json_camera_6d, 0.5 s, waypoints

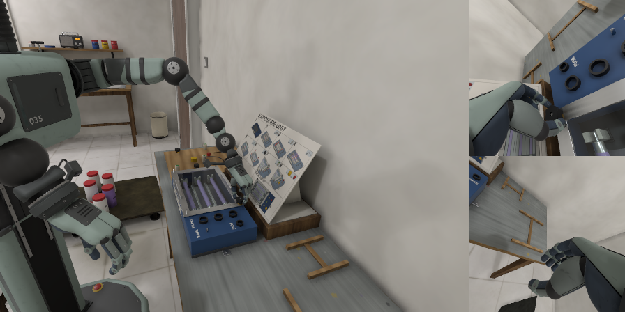R -216 172 413, -4 91 42, 98 10 -14, 35, tips 12 15 104, 17 62 105, 3 63 105, -10 63 102. L 20 149 841, -3 91 42, -68 -33 65, 17, tips 17 -20 104, 12 -61 105, 5 -37 54, -9 -35 48. Base. Camera 1376, 4 -91 -42
{"right": {"position": [-0.216, 0.172, 0.413], "rotation": [0.171, -0.408, 0.897, 0.985, 0.104, -0.140], "gripper": 0.035, "thumb": [0.012, 0.015, 0.104], "index": [0.017, 0.062, 0.105], "middle": [0.003, 0.063, 0.105], "ring": [-0.010, 0.063, 0.102]}, "left": {"position": [0.020, 0.149, 0.841], "rotation": [-0.730, 0.265, -0.630, -0.682, -0.328, 0.654], "gripper": 0.017, "thumb": [0.017, -0.020, 0.104], "index": [0.012, -0.061, 0.105], "middle": [0.005, -0.037, 0.054], "ring": [-0.009, -0.035, 0.048]}, "base": [0.000, 0.000, 0.000]}

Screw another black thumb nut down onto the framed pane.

{"right": {"position": [-0.216, 0.172, 0.413], "rotation": [0.171, -0.408, 0.897, 0.985, 0.105, -0.140], "gripper": 0.035, "thumb": [0.012, 0.015, 0.104], "index": [0.016, 0.062, 0.105], "middle": [0.003, 0.063, 0.105], "ring": [-0.010, 0.063, 0.102]}, "left": {"position": [0.019, 0.128, 0.840], "rotation": [-0.727, 0.266, -0.634, -0.686, -0.327, 0.650], "gripper": 0.026, "thumb": [0.013, -0.013, 0.104], "index": [0.013, -0.066, 0.105], "middle": [0.005, -0.037, 0.062], "ring": [-0.008, -0.034, 0.055]}, "base": [0.000, 0.000, 0.000]}
